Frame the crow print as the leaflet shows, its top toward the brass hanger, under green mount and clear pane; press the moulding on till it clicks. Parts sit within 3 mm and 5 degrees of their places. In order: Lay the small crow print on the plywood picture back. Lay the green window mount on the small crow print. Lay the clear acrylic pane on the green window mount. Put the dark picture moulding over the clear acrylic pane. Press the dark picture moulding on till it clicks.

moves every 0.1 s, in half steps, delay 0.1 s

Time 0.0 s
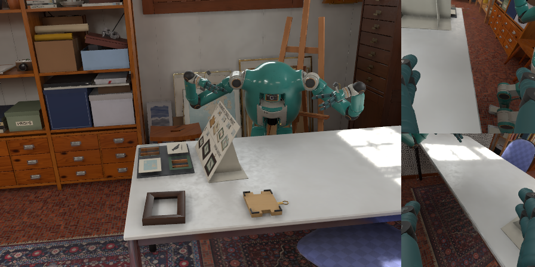C522 R524649797583531453461473412126t500425646i512574647m488574647e483688871 L660661759406534504501491600126t500575645i512426647m488426647e731695806

hold
R500498500 L501494506
R500494500 L501484512
R500486500 L504470526
R500480500 L506456542
R500478500 L509442557
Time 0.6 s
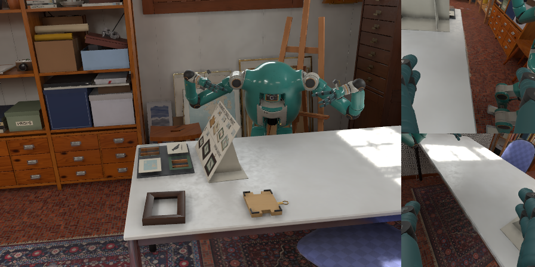C522 R524647797583531453461473412126t500425646i512574647m488574647e482687871 L661655764406534504501491600126t500575645i512426647m488426647e733693807

R500476500 L510434572
R500474500 L513434581
R500474500 L514442587
R500474500 L513456585
R500476500 L512468577
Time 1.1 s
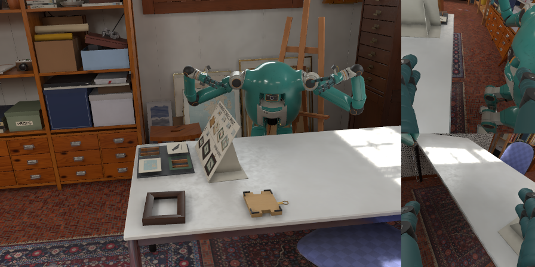C522 R524640797583531453461473412126t500425646i512574647m488574647e479682869 L665639785406534503500491600126t500575645i512426647m488426647e738687810

R500480500 L508480562
R500486500 L506490544e505498513
R500492500 L503496524e505498511
L502498510
hold
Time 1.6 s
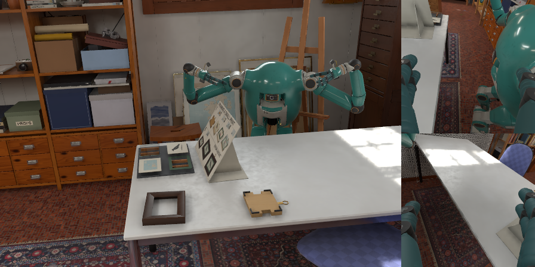C522 R524637797583531453461473412126t500425646i512574647m488574647e478679868 L666636796406534504500491600126t500575645i512426647m488426647e739686813

hold
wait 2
B501498500
B501496500
B502494500
B503492500
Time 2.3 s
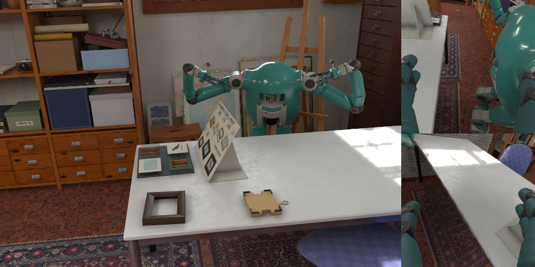C522 R522637797583531453461473412126t500425646i512574647m488574647e477679867 L665636796406533504501491600126t500575645i512426647m488426647e738686812

B504490500
B504489500
B505487500
L500500500 B505485500
B506483500
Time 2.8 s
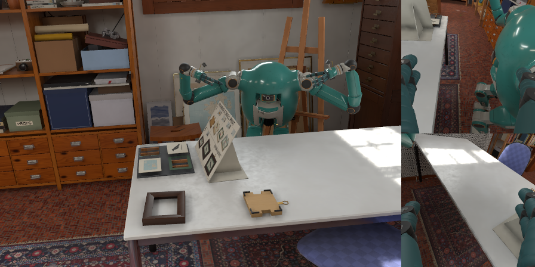C522 R515637796583531453461473412126t500425646i512574647m488574647e470679866 L658636795406533504501491600126t500575645i512426647m488426647e731686811

B507481500
B508479500
B508478500
B508476500
B509475500
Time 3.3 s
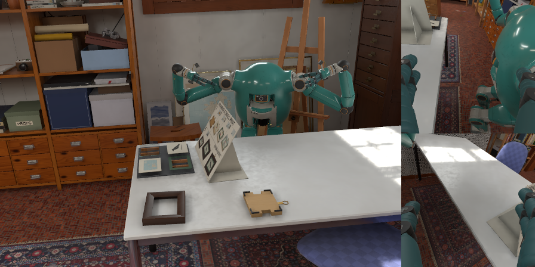C522 R503637794583531453461473412126t500425646i512574647m488574647e458679865 L646636793406533504501491600126t500575645i512426647m488426647e719686810

B510474500
B510472500
B511470500
B511469500
B512468500
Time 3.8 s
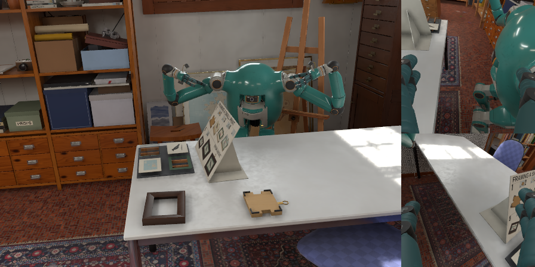C522 R487637792583531453461473412126t500425646i512574647m488574647e441679862 L629636791406533504501491600126t500575645i512426647m488426647e703686807

B512467500
B512466500
B513465499
B513463499
B514463500
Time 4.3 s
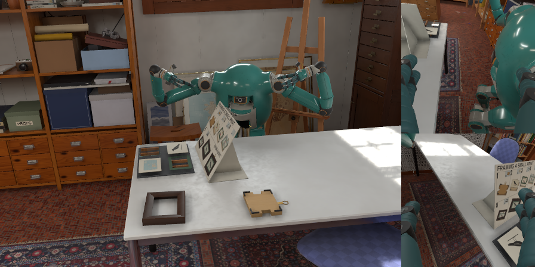C522 R467637789583531453461473412126t500425646i512574647m488574647e422679860 L610636788406533504501491600126t500575645i512426647m488426647e683686804

B514462500
B514461500
B514461500
B515460500
B515460500
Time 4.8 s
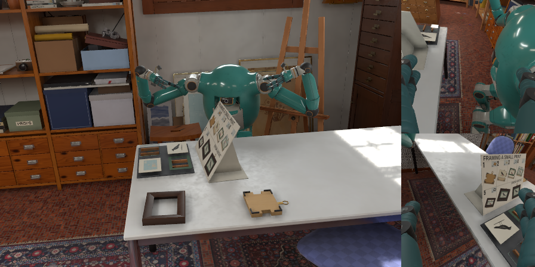C522 R445637786583531453461473412126t500425646i512574647m488574647e399679857 L587636785406533504501491600126t500575645i512426647m488426647e661686801

B515459500
B515459500
B515459500
B515459500
B514459500
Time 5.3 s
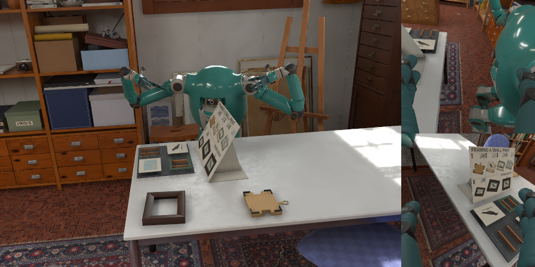C522 R421637783583531453461473412126t500425646i512574647m488574647e376679853 L564636781406533504501491600126t500575645i512426647m488426647e637686798

B514459500
B515459500
B515459500
B515460500
B514461500
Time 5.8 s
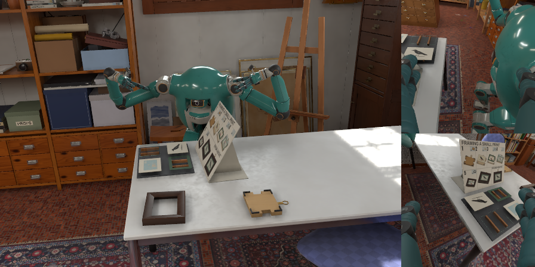C522 R398637780583531453461473412126t500425646i512574647m488574647e353679850 L541636778406533504501491600126t500575645i512426647m488426647e614686795

B514461500
B514461499
B514462499
B514463500
B513464500
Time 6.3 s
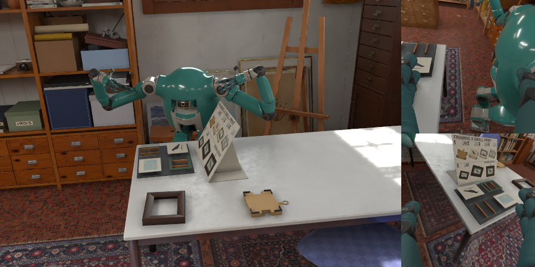C522 R376637777583531453461473412126t500425646i512574647m488574647e331679847 L519636775406534504501491600126t500575645i512426647m488426647e592686792

B513465500
B512466500
B512467500
B511468500
B511470500
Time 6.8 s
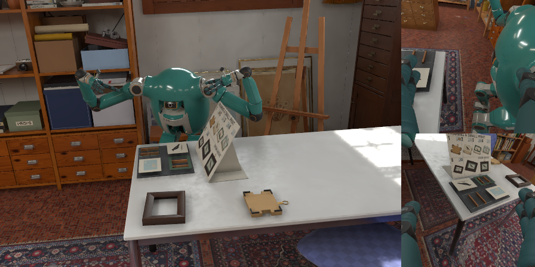C522 R357637774583531453461473412126t500425646i512574647m488574647e312679845 L499636772406533504501491600126t500575645i512426647m488426647e573686789

B511471500
B510472500
B510474500
B509475500
B508477500
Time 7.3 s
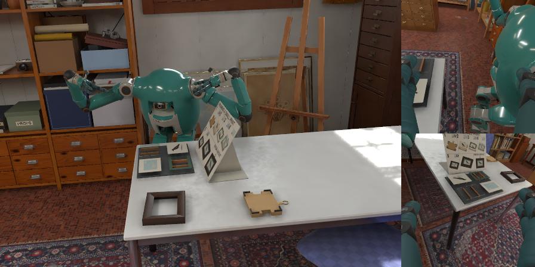C522 R341637772583531453461473412126t500425646i512574647m488574647e296679842 L484636770406533504501491600126t500575645i512426647m488426647e557686787

B508479500
B508480500
B507481500
B506483500
B505485500
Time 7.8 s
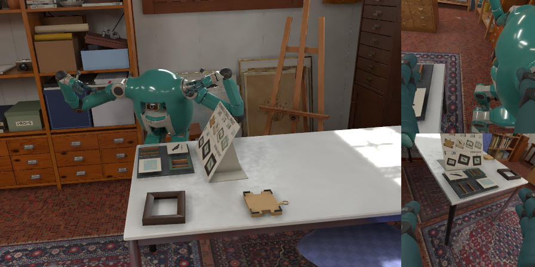C522 R330637770583531453461473412126t500425646i512574647m488574647e285679841 L472636768406534504501491600126t500575645i512426647m488426647e546686785

B504488500
B504490500
B503491500
B503492500
B502495500
